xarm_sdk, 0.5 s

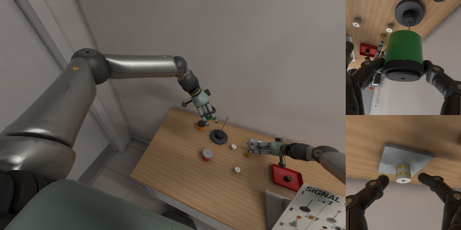R 683 -386 57, 53 22 -82, -38 93 0, 43, tips 0 -31 145, 23 102 130, 0 30 146, -23 102 129. L 651 -9 284, 16 -55 -82, 96 27 1, 51, tips 0 36 145, 23 -78 145, 0 -33 146, -23 -77 145. Base. Camera 131 23 778, 64 21 -74, 31 -95 0
right.set_servo_cartesian([683.1, -386.3, 56.6, 179.8, 35.0, -158.0])
right.set_gripper_position(290)
right.move_thumb(0.0, -30.8, 144.7)
right.move_index(23.0, 101.9, 129.7)
right.move_middle(0.0, 29.8, 146.2)
right.move_ring(-23.0, 102.4, 129.0)
left.set_servo_cartesian([650.8, -8.8, 283.8, 179.5, 35.1, 105.3])
left.set_gripper_position(343)
left.move_thumb(0.0, 35.5, 144.7)
left.move_index(23.0, -77.5, 145.1)
left.move_middle(0.0, -33.0, 146.4)
left.move_ring(-23.0, -77.4, 145.0)
base.move(0.0, 0.0, 0.0)

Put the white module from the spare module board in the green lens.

right.set_servo_cartesian([712.5, -374.9, 38.2, 179.9, 35.0, -157.9])
right.set_gripper_position(175)
right.move_thumb(0.0, -21.1, 144.4)
right.move_index(23.0, 103.2, 129.4)
right.move_middle(0.0, 20.4, 146.4)
right.move_ring(-23.0, 103.4, 129.0)
left.set_servo_cartesian([651.6, -8.5, 283.5, 179.6, 35.1, 105.3])
left.set_gripper_position(242)
left.move_thumb(0.0, 15.7, 139.8)
left.move_index(23.0, -77.4, 145.2)
left.move_middle(0.0, -1.8, 136.6)
left.move_ring(-23.0, -77.2, 145.1)
base.move(0.0, 0.1, 0.0)
